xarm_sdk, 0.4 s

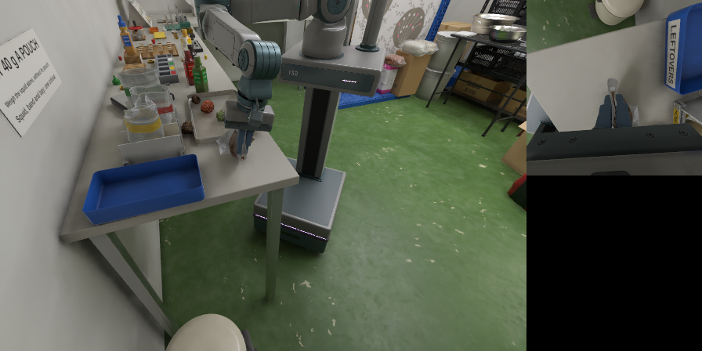R 578 -66 874, 6 -21 -98, 57 -80 20, 5. Base. Camera 1029 191 1236, -69 -30 -66, -40 92 0
arm.set_servo_cartesian([577.6, -65.8, 874.4, 168.2, 3.9, 34.9])
arm.set_gripper_position(39)
base.move(0.0, 0.0, 0.0)

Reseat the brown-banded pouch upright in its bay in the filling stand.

arm.set_servo_cartesian([577.9, -65.1, 865.3, 168.3, 3.9, 34.9])
arm.set_gripper_position(413)
